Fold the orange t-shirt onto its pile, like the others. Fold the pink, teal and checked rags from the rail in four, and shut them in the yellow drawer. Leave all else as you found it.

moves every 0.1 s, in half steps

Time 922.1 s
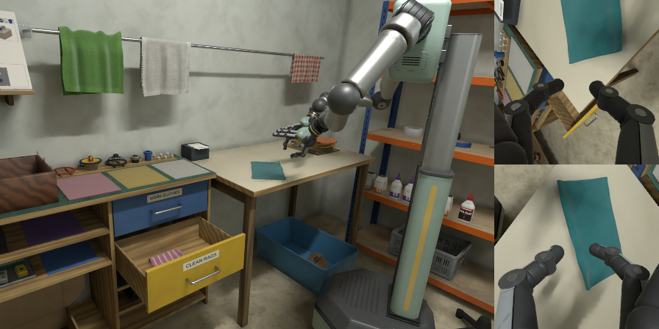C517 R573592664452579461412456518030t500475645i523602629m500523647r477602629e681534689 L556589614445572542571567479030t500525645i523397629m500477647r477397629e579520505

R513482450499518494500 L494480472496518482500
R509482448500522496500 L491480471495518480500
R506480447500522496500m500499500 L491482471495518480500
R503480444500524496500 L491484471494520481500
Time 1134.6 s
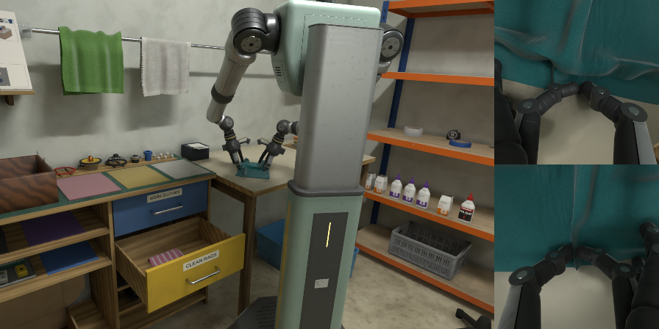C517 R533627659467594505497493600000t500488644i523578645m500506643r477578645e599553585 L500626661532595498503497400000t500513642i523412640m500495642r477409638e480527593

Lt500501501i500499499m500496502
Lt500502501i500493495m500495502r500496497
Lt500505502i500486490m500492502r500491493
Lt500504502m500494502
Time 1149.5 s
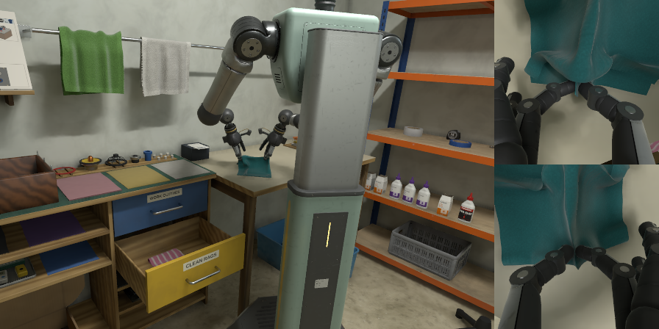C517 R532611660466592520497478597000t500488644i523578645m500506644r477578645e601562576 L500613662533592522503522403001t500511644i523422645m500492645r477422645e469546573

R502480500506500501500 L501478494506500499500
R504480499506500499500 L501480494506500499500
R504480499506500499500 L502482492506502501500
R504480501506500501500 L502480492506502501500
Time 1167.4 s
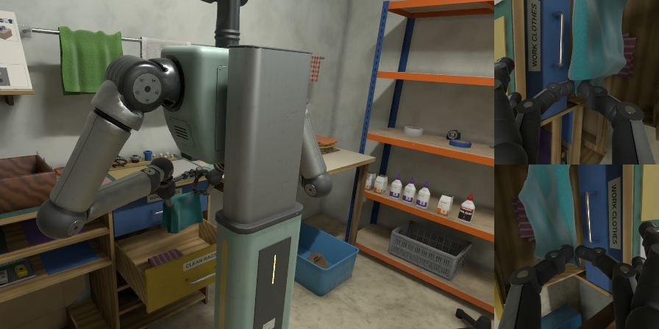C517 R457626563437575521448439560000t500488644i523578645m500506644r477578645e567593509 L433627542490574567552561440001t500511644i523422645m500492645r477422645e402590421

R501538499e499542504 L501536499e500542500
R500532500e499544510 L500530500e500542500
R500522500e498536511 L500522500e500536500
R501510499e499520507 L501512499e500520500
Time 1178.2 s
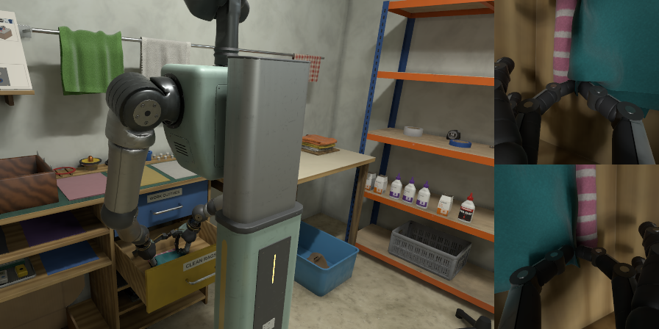C517 R435709586454587517440456567000t500488644i523578645m500506644r477578645e527607541 L410708565503582557560544433001t500511644i523422645m500492645r477422645e419604462

R500500500506500505500 L500500500506500505500
R501500499504500504500 L499500499504498504500
hold
L500498500
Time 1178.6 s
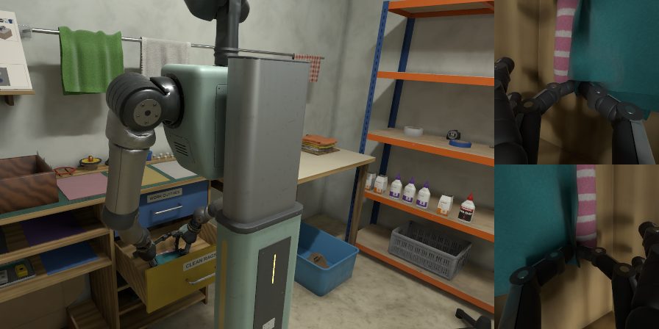C517 R435709586452585520441452565000t500488644i523577645m500506644r477578645e528607540 L410708566500581559559548435001t500511644i523422645m500492645r477422645e420605461

hold
R500498500
hold
hold
R500498500
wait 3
R500498500501500501500 L501496499501502501500
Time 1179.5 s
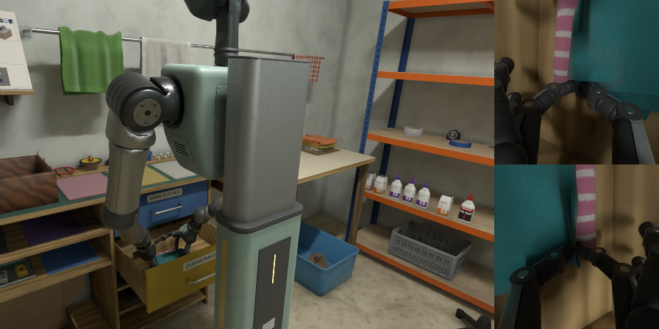C517 R435709586452585520441452565000t500488644i523578645m500506644r477578645e528607541 L410708566500581559559548435001t500511644i523422645m500492645r477422645e420605461

R499498501m500495498 L501496499503502503500t500495499m500507497
R499498501503500503500t500504498i500507497m500497499r500506497 L501496499503500503500t500497499i500493497m500504498r500494497
R497496500t500500499i500516491m500503501r500514492 L501494499503500503500t500501500i500486492m500499500r500483491
R500496500503500503500t500496500i500519489m500508502r500518489 L501494499504500504500t500505501i500480487m500494501r500480488
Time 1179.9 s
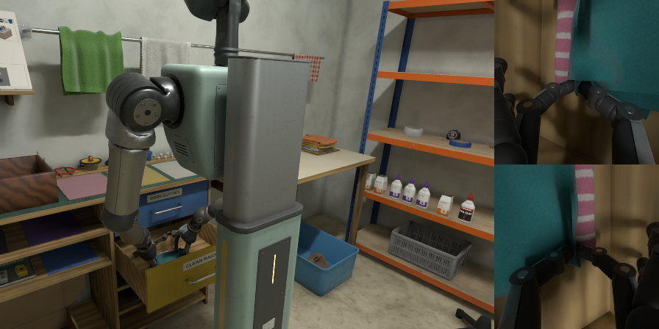C517 R434709587451584521442450564001t500488644i523584642m500507645r477583642e528607540 L410708566499579561558550436002t500511644i523416642m500491645r477415642e420605460

R499494501504500504500t500497501i500515490m500507502r500517489 L501494499t500504501i500484489m500495501r500485490
Rt500494501i500511491m500508502r500513490 L501494499503500503500t500507501m500493501r500490492
R499496499503500503500t500497501i500507494m500504501r500506495 L500494500503502503500t500503501i500494496m500497501
R499494501503500503500t500495500m500505500 L500496500503502503500t500505500i500496497m500495500
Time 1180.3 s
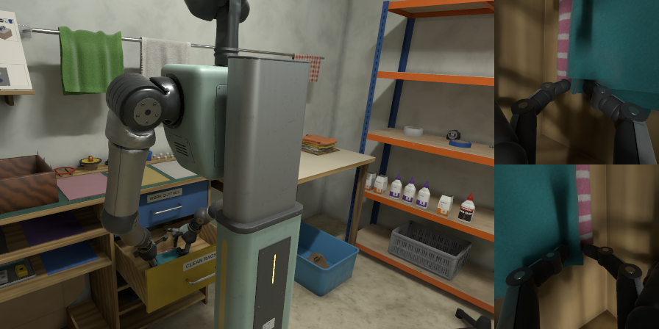C517 R434708587448582523444447563014t500483645i523601630m500515647r477597634e529607540 L410707566498578563556553436014t500517645i523399630m500485647r477399630e420606458

R500496500503500503500t500498500m500501500r500505496 L500494500504500504500t500502500m500498500
R500496500503500503500t500495500m500504500r500506494 L500494500t500505500m500496500r500499499
R500496500503500503500t500498500m500501500r500507494 L500494500503500503500t500502500i500498498m500499500
R500494500503500503500t500495500m500505500r500506494 L500494500503500503500t500504500m500496500
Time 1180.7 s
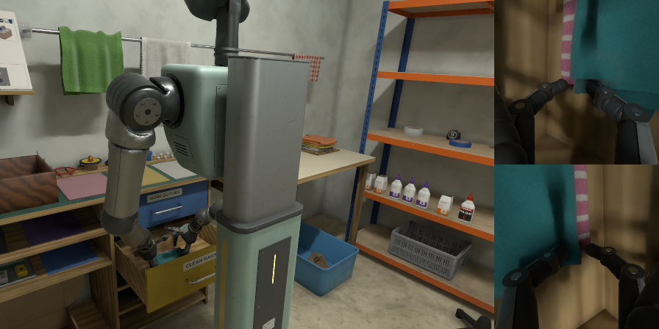C517 R434707587447581525445445562021t500480645i523603629m500518647r477599632e530608539 L410706566496576565555556438021t500520645i523400631m500482647r477398629e420606457

R500494500503500503500t500499500m500501500r500507494 L501496499503500503500t500501500m500499500
R500492500503500503500t500496500m500504500r500506494 L499494499503500503500t500504500m500495500
R500492500503500503500t500496500m500504500r500506494 L500494497503500503500t500504500
R499490499r500506494 L501492499t500504500
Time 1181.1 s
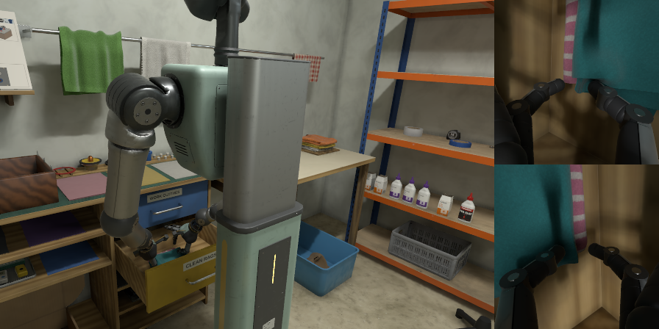C517 R434706588446580527446442561028t500476645i523603629m500522647r477602630e531608538 L410705566495575566554558439028t500523645i523399631m500478647r477398629e421606456

R500490497 L501488499m500498500
R503488497r500501499 L501484499
R504484498r500499501 L503484497
R505482497 L503482497
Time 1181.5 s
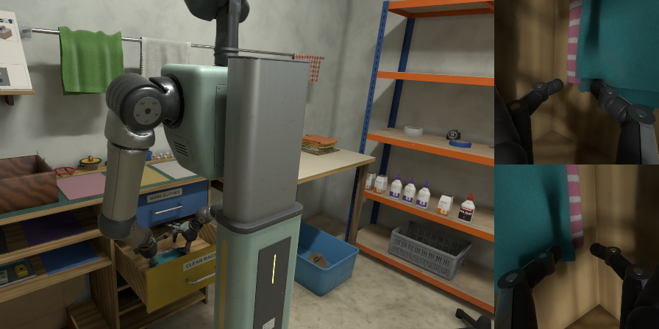C517 R434703587445579527446442561032t500474645i523603629m500524647r477604628e533608538 L410702566495575566554558439032t500525645i523399631m500476647r477398629e420607453

R503480497r500499501 L503482497e489500488
L503488497e493498493
Le497498500
hold
hold
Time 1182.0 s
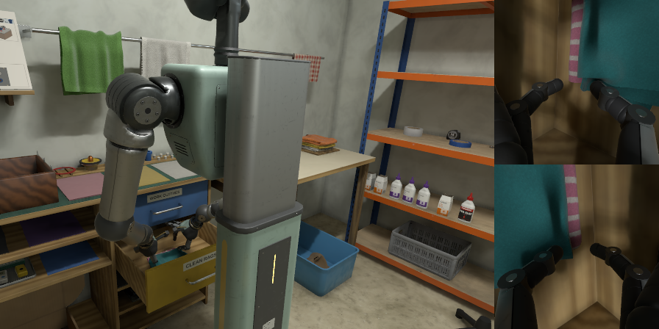C517 R434702587445580527446442561032t500474645i523603629m500524647r477603629e535608538 L410700565495575566554558439032t500526645i523399631m500476647r477398629e419607451

R509496490 L508496491
R520494480 L519494482
R529490473 L528492471499498501500
R531486468 L532488467
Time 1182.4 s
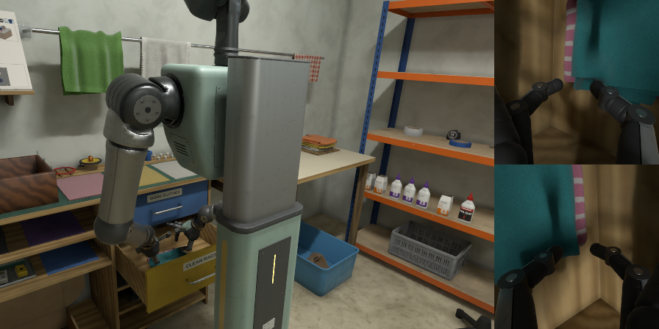C517 R438700583445579526446442561032t500474645i523603629m500524647r477603629e540608535 L414699562494575566554558439032t500526645i523399631m500476647r477398629e421608446

R532484467 L532486467
R529484470 L528484469497500500500
R527482473499498499500e538494493 L525482472
R521480473e534494495 L520478475
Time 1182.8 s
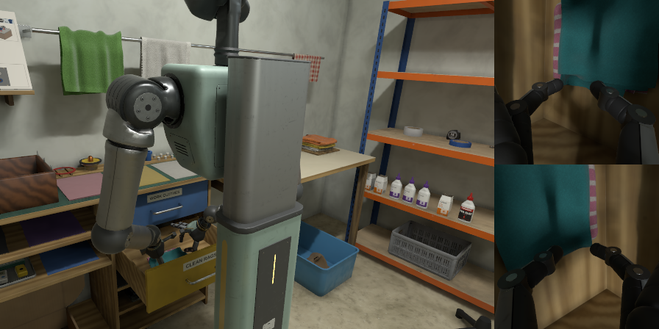C517 R444698577445580526446443561032t500474645i523603629m500524647r477603629e549607532 L419696556494576565554557438032t500526645i523399631m500476647r477398629e422608438

R514478475e528494493 L514478475499498501500
R510476477 L513476477t500501500
R509470478 L507470480
R507466480t500499500m500501500 L504466480499498501500m500499500
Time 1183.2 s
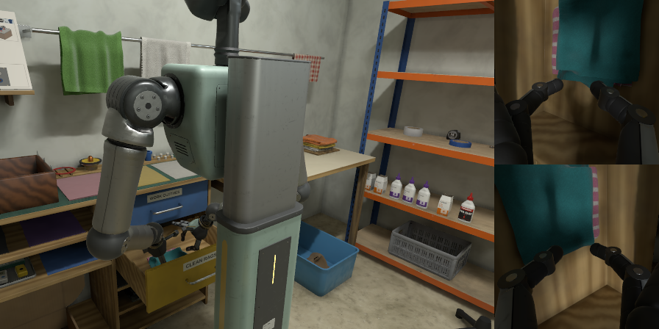C517 R446693572446580525445443561032t500474645i523603629m500524647r477603629e555606530 L422692551493576564555557438032t500526645i523399631m500476647r477398629e423608430

R506462481499498501500 L505462483
R506458481 L506460481
R507456483 L503454484e487494472
R506456484 L503454484499498501500e487492475
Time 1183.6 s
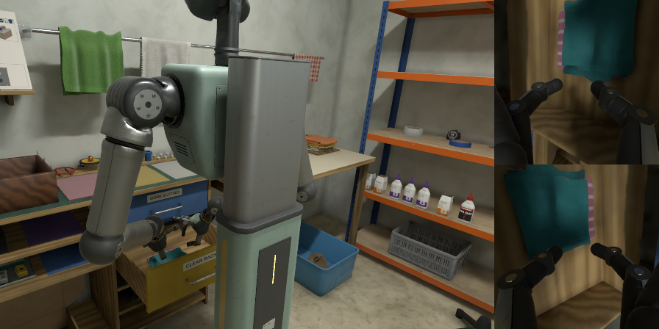C517 R448684568445580524445443561033t500474645i523603629m500525647r477603629e560604528 L423683547491577563555557439034t500526645i523399631m500475647r477398629e421607424

R506454484500498503500 L503454484
R505452486t500499500m500501500 L500454484499500501500t500501500m500499500
R505454488 L502452486499500501500
R502454491 L502454486499498501500
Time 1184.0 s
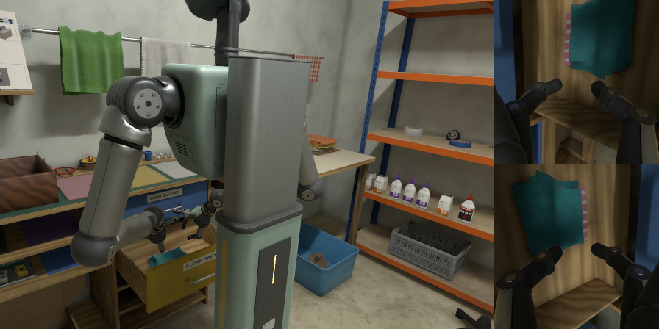C517 R449673565444579523445443561035t500473645i523603629m500525647r477603629e565602527 L423672543490577562555557438035t500527645i523399631m500475647r477398629e419605419

R502454491499500501500 L501456487
R502458494t500499500m500501500 L499458486500498503500t500501500m500499500
R501460496501500501500 L499460486
R500460497504500501500 L499460486502498504500
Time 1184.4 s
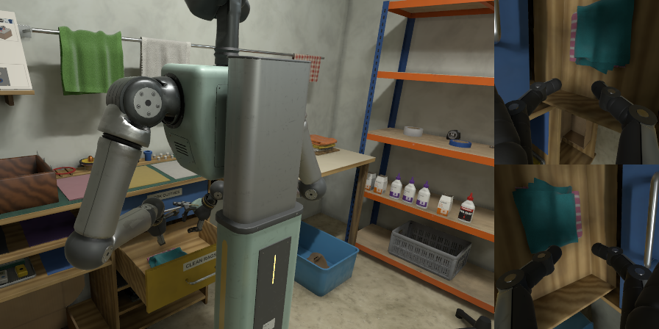C517 R449664563443579523446442561036t500472645i523603629m500526647r477603629e568601527 L423663540488577562555557439036t500528645i523399631m500474647r477398629e418604415

R501460496504500501500 L495460485500498506500
R503460497504502501500t500499500 L493462483500498506500t500501500
R503462497504502501500 L492462485500498506500
R501462496506502502500m500501500 L490462484502498507500m500499500e482490487
